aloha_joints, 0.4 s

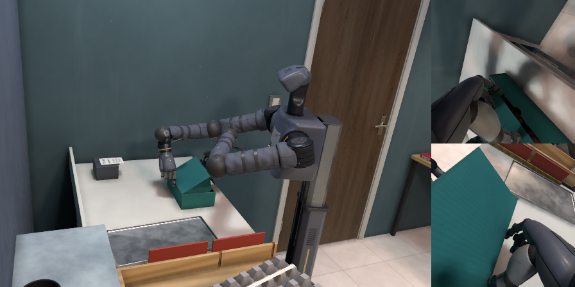R joints 66 20 -63 65 88 -92 -60, 557 -99 79, -12 -25 -96, -22 95 -22, 54, tips 13 -1 124, 14 92 125, 6 44 73, -10 41 65, -21 39 59. L joints 73 -3 -90 106 44 -91 18, 388 -127 108, 37 42 -83, -25 90 34, 55, tips 16 2 124, 16 -92 125, 7 -44 74, -10 -40 66, -22 -39 60. Torso joints 746. Base. Camera 567 1614 932, -11 -93 -36, -99 8 10
[1.266, -0.055, -1.575, 1.850, 0.768, -1.596, 0.319, 0.57, 0.016, 0.002, 0.124, 0.016, -0.092, 0.125, 0.007, -0.044, 0.074, -0.010, -0.040, 0.066, -0.022, -0.039, 0.060, 1.150, 0.351, -1.100, 1.126, 1.527, -1.610, -1.040, 0.56, 0.013, -0.001, 0.124, 0.014, 0.092, 0.125, 0.006, 0.044, 0.073, -0.010, 0.041, 0.065, -0.021, 0.039, 0.059, 0.746, 0.000, 0.000, 0.000]

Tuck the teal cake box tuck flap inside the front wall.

[1.257, 0.021, -1.542, 1.902, 0.793, -1.514, 0.254, 0.53, 0.014, -0.003, 0.125, 0.013, -0.094, 0.125, 0.007, -0.044, 0.074, -0.010, -0.041, 0.065, -0.021, -0.039, 0.060, 1.142, 0.352, -1.098, 1.118, 1.533, -1.607, -1.050, 0.53, 0.015, 0.002, 0.125, 0.015, 0.091, 0.126, 0.006, 0.044, 0.073, -0.010, 0.041, 0.065, -0.021, 0.039, 0.059, 0.746, 0.000, 0.000, 0.000]
